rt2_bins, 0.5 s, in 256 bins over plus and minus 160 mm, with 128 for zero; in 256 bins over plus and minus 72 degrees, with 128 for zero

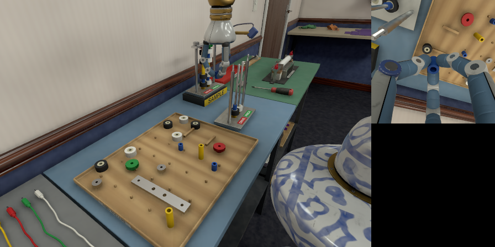R 475 -137 1010, 0 1 -100, 14 99 1, 11, tips 0 -12 146, 11 7 146, -13 7 146. Base. Camera 184 442 1220, 50 -69 -52, -82 -57 -4

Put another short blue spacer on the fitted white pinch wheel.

0 121 45 163 128 128 108 255 128 128 128 128 128 128 128 127 127 128 128 128
